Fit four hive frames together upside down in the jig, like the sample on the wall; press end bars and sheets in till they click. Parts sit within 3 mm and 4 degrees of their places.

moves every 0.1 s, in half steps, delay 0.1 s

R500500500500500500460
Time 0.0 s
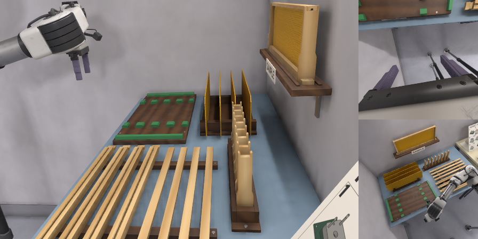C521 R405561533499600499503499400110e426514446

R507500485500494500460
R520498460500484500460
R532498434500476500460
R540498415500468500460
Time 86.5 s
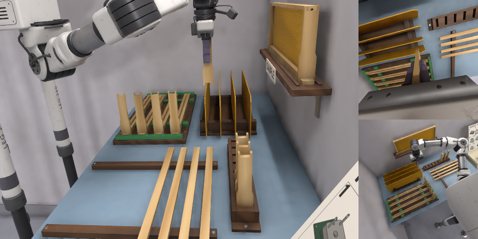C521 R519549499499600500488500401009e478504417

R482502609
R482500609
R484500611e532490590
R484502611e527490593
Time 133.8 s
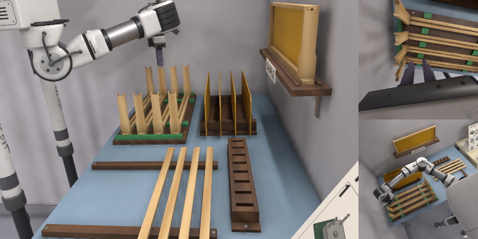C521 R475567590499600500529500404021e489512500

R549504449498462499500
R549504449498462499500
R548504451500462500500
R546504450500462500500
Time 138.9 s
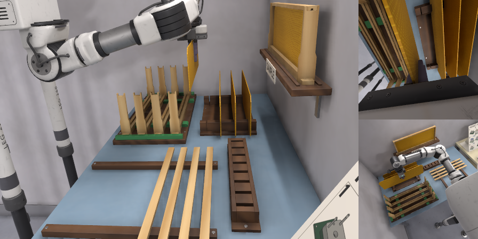C521 R509554543499600499599501488003e495511455

R410468519e493474512
R403488519e496482515
R400496519e497486520
R400496519e496484525
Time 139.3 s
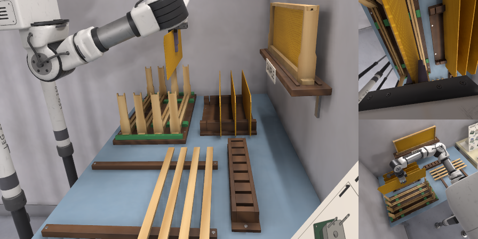C521 R490546547500600499599500488003e493505458

R400496519e496482532
R400496519e494480538
R401496520e493480542
R407498520e492480544
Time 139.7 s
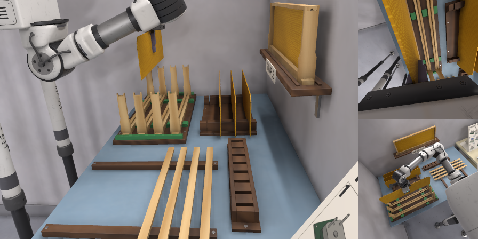C521 R468546551500600499599500487003e492501465

R426506514e492486537
R450512510
R476508505
hold
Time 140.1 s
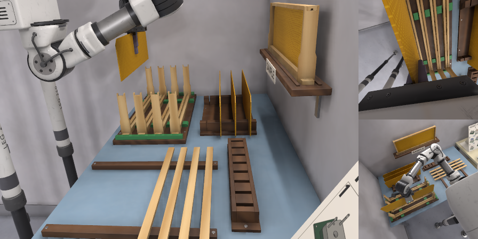C521 R452547554500600499599500488003e491498473

R500500500
hold
R500502500
R503516500500498500500
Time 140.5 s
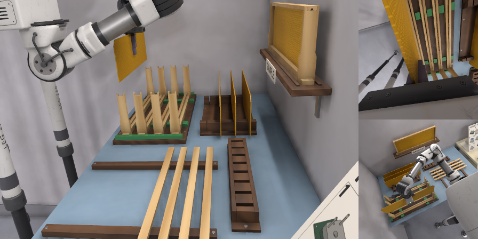C521 R451547554500600499599500488003e491498473

R504532498
R504538498
R500536500
R500532500
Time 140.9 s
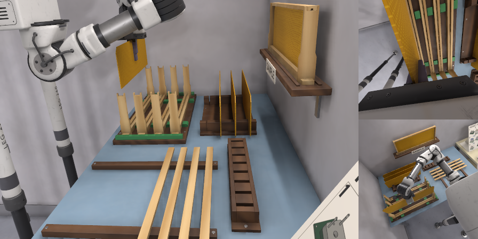C521 R452554554500600499599500488003e492501473

R500530500e503508500
R500540500e504510501
R500554500e508520503
R500570500e509530504
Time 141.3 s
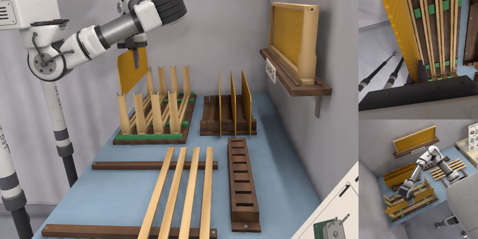C521 R452562554500600499599500488003e493504474

R500582500e511536506
R498584499e510536507
R498580499
R500568500
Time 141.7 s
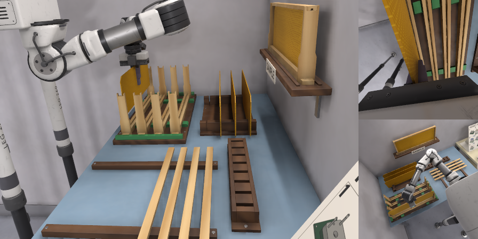C521 R452580554500600499599500488003e495511475

R500552500
R500536500
R500524500
R501520498
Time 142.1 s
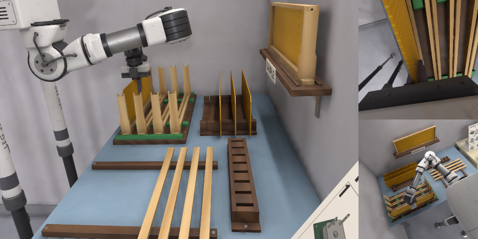C521 R452591554500600499599500488003e496518477

R501520498e500506503
R501524498e500504503
R501532498
R501534498
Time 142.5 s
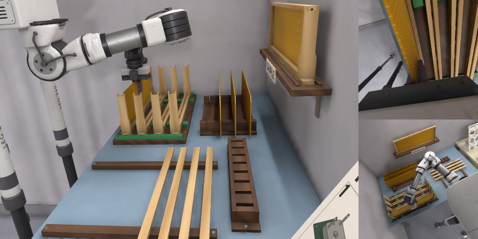C521 R451593554500600499599500488003e497518477

hold
hold
R501520498
R501508498500500500518
R501504498
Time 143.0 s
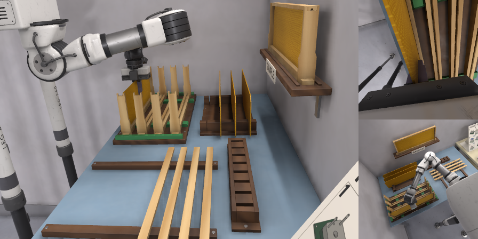C521 R451593554500600499599500488003e497519477

hold
hold
hold
hold
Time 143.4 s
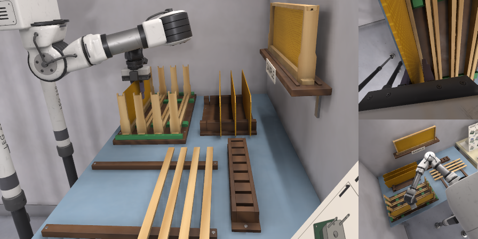C521 R452593554500600499599500488021e497519477

R500496500
R500474500
R502450501
R500434500e492462494
R500426500
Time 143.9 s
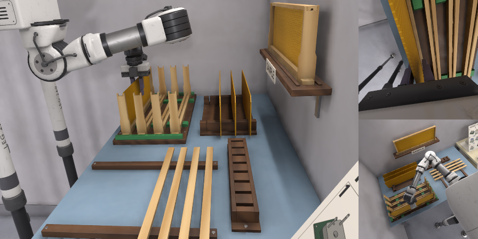C521 R452588554500600499599500488021e496516476

R506420499
R518424499
R552450492e497482468
R585478484e501498453
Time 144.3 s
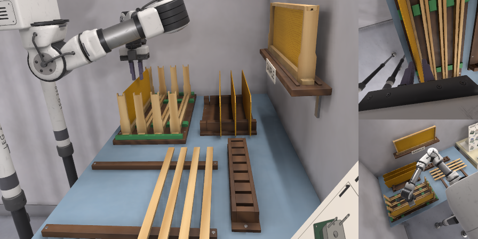C521 R453571554500600499599500488021e495509473

R600496481e503512450
R603504480e504516452
R602504482e502514458
R600504481e501514466
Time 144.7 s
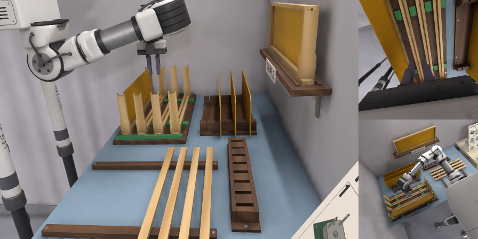C521 R474568550499600499599501488021e495510462

R600506481e501514473
R602506482e500510480
R602504482
R602502482
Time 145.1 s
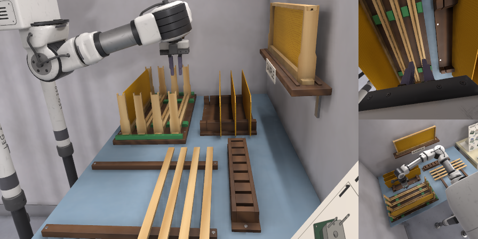C521 R496569546499600499599501488021e495513456

R602504482e502512497
R601504479e502506501
R600506481e502508507
R593508483e503510512
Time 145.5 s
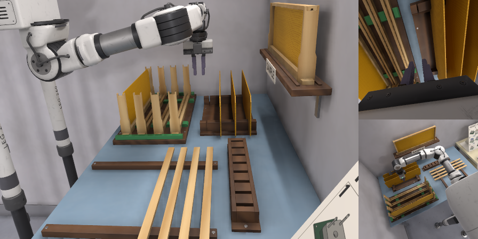C521 R518570542498600500599502488021e496516455

R570514488
R545520494
R522514497
hold
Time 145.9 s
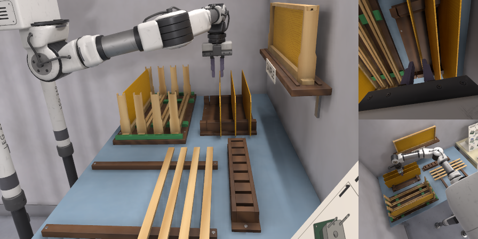C521 R534573540498600500599502488021e497519457

hold
hold
hold
hold
R499500502
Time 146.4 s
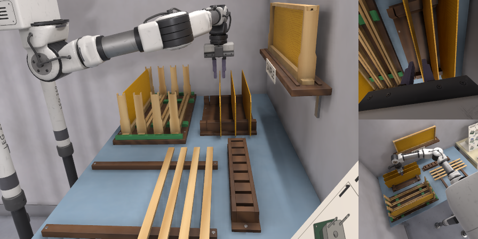C521 R535573540499600500599501488021e497519457

hold
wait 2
R500524500500502500500
R501550498
R502576497e504534495
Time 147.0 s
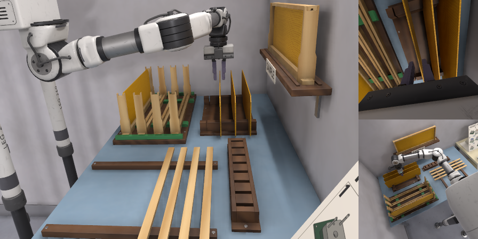C521 R534577540499600500599501487021e497520457

R501590498e504540498
R500578500e503536500
R500558500
R501536498
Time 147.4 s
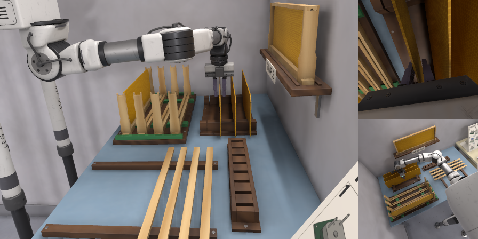C521 R535594540499600500599501487021e498528457

R500518500
R500508500
R500504500
hold
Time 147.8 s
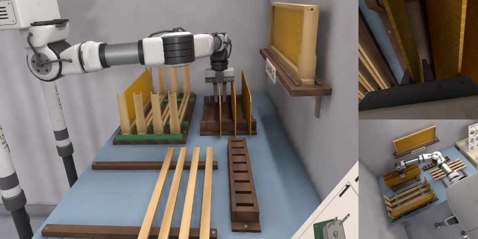C521 R535598539499600500599501487021e498531457

R500500500500500500479
hold
hold
hold
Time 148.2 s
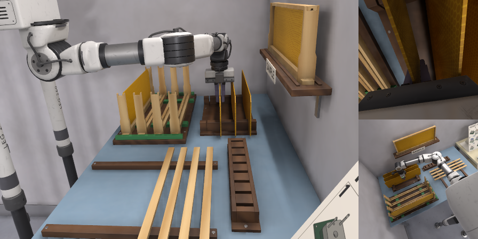C521 R535598539499600500599501487004e498531457

R500496500
R500474500
R500448500
R500428500e497460498
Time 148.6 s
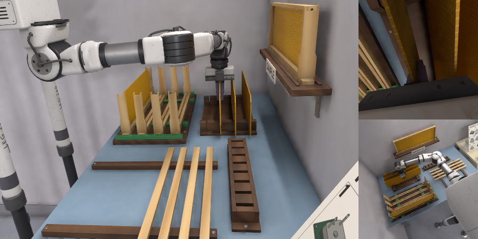C521 R535594539499600500599501487003e498530457

R494416501e498454503
R476410505e496452502
R457410510e494454498
R440414512e492454497
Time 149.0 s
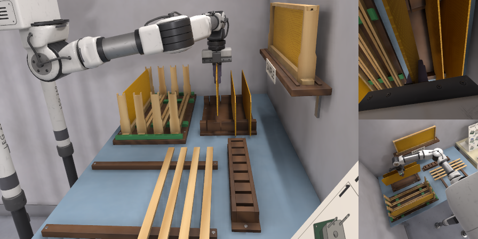C521 R531576540499600500599501487003e497521457

R432422513e491456496
R428424515e490456500
R428424515e489456504
R425426516e488456506
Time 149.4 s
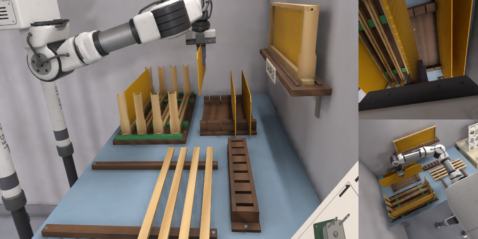C521 R517558543499600500599501487003e495511455

R419434517e490464507
R410456519e492470511
R401478520e493476512
R397490522e494480518
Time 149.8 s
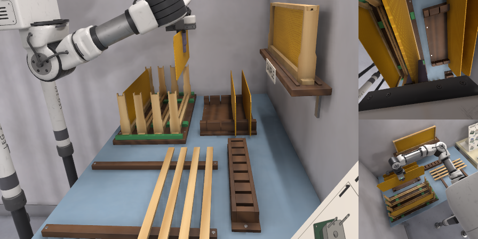C521 R498547546500600499599500487003e493503457

R396494521e495482524
R397496520e494482528
R403496519
R423504515e503506532
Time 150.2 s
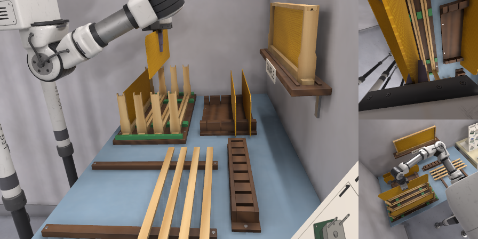C521 R475546551500600499599500487003e491498461

R447510510e511526528
R474510505e510524520
R493504502
hold
